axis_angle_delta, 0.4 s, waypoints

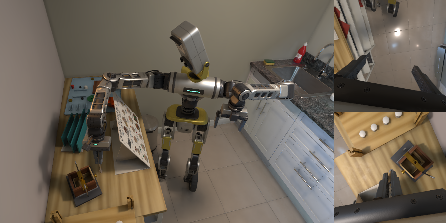R 578 -401 217, 26 4 -97, 13 -99 0, 7. L 364 174 344, 0 0 -100, 0 100 0, 110. Base. Camera 1124 -86 1047, -75 -4 -66, -12 99 8

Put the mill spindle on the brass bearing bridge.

right position: 0.9 -4.6 -0.9; rotation: 0.00 -0.01 -1.00 25.8; gripper: 0.0
left position: 0.0 0.0 0.0
base: 0.0 0.0 0.0
